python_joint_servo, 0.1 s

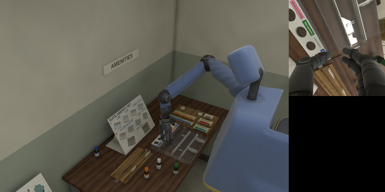R joints 88 47 -111 120 -70 -8 9, 588 -234 93, -6 4 -100, -87 48 7, 30, tips 0 -27 177, 15 26 178, -15 25 178. Torso joints 874. Base. Camera -95 1083 1365, 47 -72 -52, -84 -55 0
arm.servo_j([1.541, 0.824, -1.939, 2.087, -1.224, -0.139, 0.163])
arm.gripper.move(0.030)
arm.move_thumb(0.000, -0.027, 0.177)
arm.move_index(0.015, 0.026, 0.178)
arm.move_middle(-0.015, 0.025, 0.178)
torso.move(0.874)
base.move(0.000, 0.000, 0.000)

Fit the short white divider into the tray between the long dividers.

arm.servo_j([1.552, 0.739, -1.939, 2.031, -1.222, -0.116, 0.040])
arm.move_thumb(0.000, -0.028, 0.176)
arm.move_index(0.015, 0.027, 0.177)
arm.move_middle(-0.015, 0.026, 0.178)
torso.move(0.872)
